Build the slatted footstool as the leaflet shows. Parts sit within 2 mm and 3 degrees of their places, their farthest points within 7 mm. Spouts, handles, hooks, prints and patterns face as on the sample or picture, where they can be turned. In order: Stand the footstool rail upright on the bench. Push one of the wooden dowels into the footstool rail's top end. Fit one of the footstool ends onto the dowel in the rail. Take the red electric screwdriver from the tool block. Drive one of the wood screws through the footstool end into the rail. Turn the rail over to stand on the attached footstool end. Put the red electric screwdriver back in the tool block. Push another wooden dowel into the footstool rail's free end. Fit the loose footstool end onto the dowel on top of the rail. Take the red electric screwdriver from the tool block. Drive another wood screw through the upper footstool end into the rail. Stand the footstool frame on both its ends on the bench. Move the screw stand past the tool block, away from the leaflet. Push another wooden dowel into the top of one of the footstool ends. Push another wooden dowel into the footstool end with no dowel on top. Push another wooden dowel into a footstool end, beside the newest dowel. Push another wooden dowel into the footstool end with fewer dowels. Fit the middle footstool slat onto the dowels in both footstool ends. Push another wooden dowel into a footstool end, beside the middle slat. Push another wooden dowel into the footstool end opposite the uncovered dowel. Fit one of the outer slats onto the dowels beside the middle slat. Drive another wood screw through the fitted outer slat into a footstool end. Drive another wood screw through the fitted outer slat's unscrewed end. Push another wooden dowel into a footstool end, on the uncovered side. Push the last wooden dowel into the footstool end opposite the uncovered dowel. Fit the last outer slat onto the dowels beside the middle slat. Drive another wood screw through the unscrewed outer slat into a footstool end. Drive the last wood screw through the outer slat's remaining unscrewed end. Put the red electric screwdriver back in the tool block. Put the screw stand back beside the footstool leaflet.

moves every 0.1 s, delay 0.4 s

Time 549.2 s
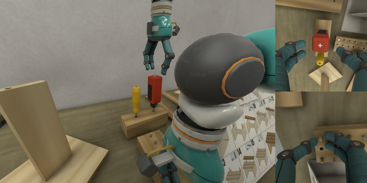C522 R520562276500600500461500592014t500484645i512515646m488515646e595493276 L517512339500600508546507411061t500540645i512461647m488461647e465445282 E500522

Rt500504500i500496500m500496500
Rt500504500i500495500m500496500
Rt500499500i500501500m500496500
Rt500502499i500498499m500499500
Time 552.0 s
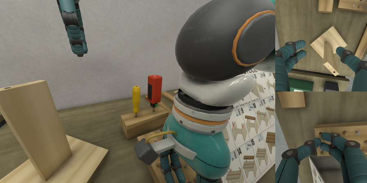C522 R519554276500600500462500592000t500492645i512509646m488504645e594490278 L463496312500600508546507411061t500540645i512461647m488461647e409419264 E500522

R459470506500512501500 L454501477e465515465
R459469508501512501500e458484510 L455500477e467516462
R459471506501512500500 L455505477e471519463
R459470506501512500500 L456509478
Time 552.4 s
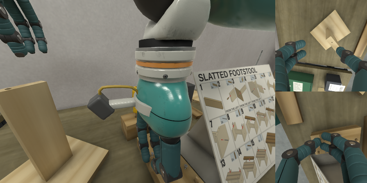C522 R505540278500600502475498597000t500492645i512509646m488504645e582484283 L443496302500600508546507411061t500540645i512461647m488461647e391421251 E500522

R458466507502512501500 L457509479
R459470506502512501500 L457516479
R459470507502512501500 L458519479
R459469507501512501500 L458520479
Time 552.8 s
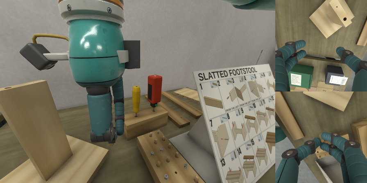C522 R487527280500600502493498600000t500492645i512509646m488504645e564477288 L424497292500600508546507411061t500540645i512461647m488461647e376428235 E500522

R459470506501512501500 L460519480
R459469506502511501500 L466516483
R460470507502511501500i500494498m500499500 L475512487
R466475506501510501500 L487506493
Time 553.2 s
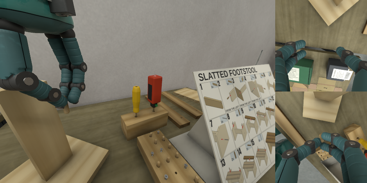C522 R469513283500600504511496599000t500492645i512509646m488504645e546468287 L405505282500600508546507411061t500540645i512461647m488461647e366441217 E500522

R476482504501507501500t500505498i500493497m500498499 L496502498
R488490503501504501500t500504498i500494497m500500499
Rt500503499i500494498
Ri500495498m500501500
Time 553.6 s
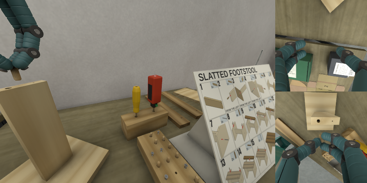C522 R452500286500600506528495596000t500492645i512509646m488504645e527458281 L392511276500600508546507411061t500540645i512461647m488461647e363451203 E500522

R500500500
hold
hold
hold
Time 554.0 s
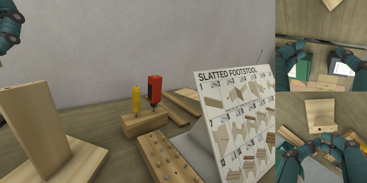C522 R447497287500600506533494594000t500492645i512508646m488504645e520454276 L392511275500600507546507411061t500540645i512461647m488461647e363452202 E500522

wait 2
R498505499501500499500
R496510499502500499500
R495514499504500499500
R496516499504500499500
R498515499
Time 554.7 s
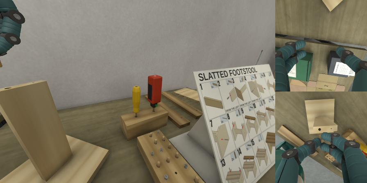C522 R447497287500600506533494594000t500492645i512508646m488504645e520454277 L392511275500600508546507411061t500540645i512461647m488461647e363452203 E500522

R501511499501500500500
R503507499
R502504500
R501502500
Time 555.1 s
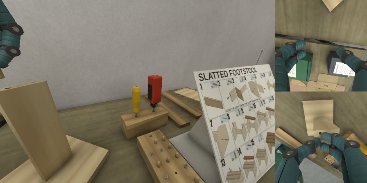C522 R445502286501599511533489594000t500492645i512508646m488504645e518456276 L392511275500600508546507411061t500540645i512461647m488461647e363452203 E500522

hold
hold
hold
R500502501
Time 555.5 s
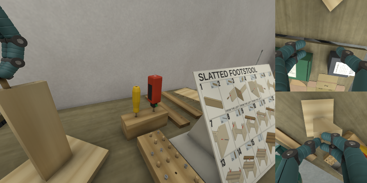C522 R446506286501599512533488594000t500492645i512508646m488504645e519459277 L392511275500600508546507411061t500540645i512461647m488461647e363452203 E500522

R499504501500499500500
R499505500
R500505500t500504498
Rt500505498m500499500
R500502501t500503499i500499500
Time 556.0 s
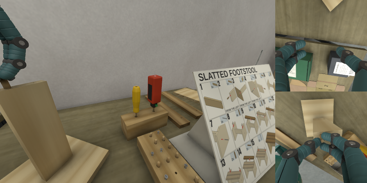C522 R446506286501599512533488594000t500492645i512508646m488504645e519459277 L392511275500600508546507411061t500540645i512461647m488461647e363452203 E500522

Rm500499500
R500500500i500499500
Rt500503499
hold
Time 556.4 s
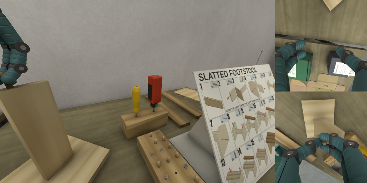C522 R446508286501599512532488594000t500494644i512504645m488505645e519460277 L392511275500600508546507411061t500540645i512461647m488461647e363452203 E500522

hold
Rt500499500i500502500m500502500
Rt500492501i500508501m500509501
Rt500487501i500513501m500513501
Rt500488501
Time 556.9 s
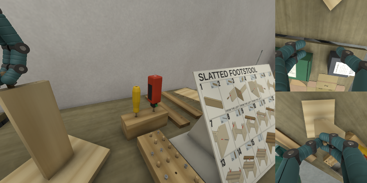C522 R446508286501599512532488594000t500495644i512505645m488504645e519460277 L392511275500600508546507411061t500540645i512461647m488461647e363452203 E500522

Rm500507501
hold
hold
hold
hold
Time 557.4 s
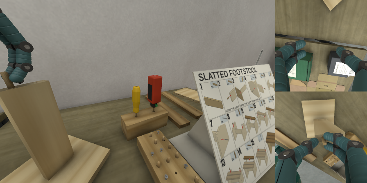C522 R446508286501599512532488594013t500484645i512515646m488515646e519460277 L392511275500600508546507411061t500540645i512461647m488461647e363452203 E500522

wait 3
R500496500
R500491500
R500486500
R500485501
R502489506496500501500
R503495512492500502500
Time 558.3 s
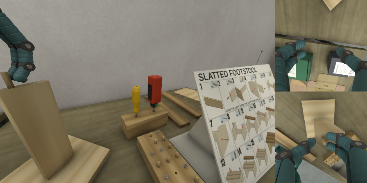C522 R446507286501599512532488594019t500481645i512518646m488517647e519460277 L392511275500600508546507411061t500540645i512461647m488461647e363452203 E500522

R504501515490501502500
R503502514490501501500
R502501508494500501500
hold
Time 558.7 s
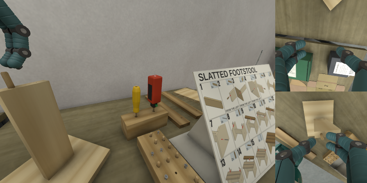C522 R446502287501600510532491594019t500481645i512518646m488517647e519457277 L392511275500600508546507411061t500540645i512461647m488461647e363452203 E500522

R500500500500500500500
hold
hold
R500501500
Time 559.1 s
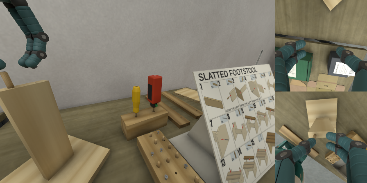C522 R447502292499600497533504594019t500481645i512518646m488517647e519459277 L392511275500600507546507411061t500540645i512461647m488461647e363452203 E500522

R500506500
R500511500
R499514499
R499516500500500499500t500499501
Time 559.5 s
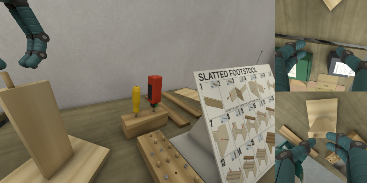C522 R447502292499600497533504594019t500481645i512518646m488517647e519459277 L392511275500600508546507411061t500540645i512461647m488461647e363452203 E500522

R500517500
R500517501
R500517501501500499500t500495503
R501517502t500493504
